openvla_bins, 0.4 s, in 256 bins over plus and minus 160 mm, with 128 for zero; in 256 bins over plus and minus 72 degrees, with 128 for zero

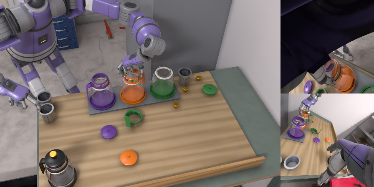R -442 46 1144, 0 67 75, 98 15 -14, 96, tips 15 -10 124, 23 103 125, 7 104 126, -10 40 66. L -38 -90 1368, 2 67 74, 97 16 -17, 68, tips 14 -5 125, 24 -88 125, 5 -88 125, -10 -43 55. Base. Camera 1125, 0 -67 -74

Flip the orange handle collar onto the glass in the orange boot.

128 128 128 128 128 128 255 128 128 128 128 128 128 128 128 128 128 128 128 129 124 123 128 126 128 193 125 165 135 128 108 130 128 110 131 128 128 128 128 128 128
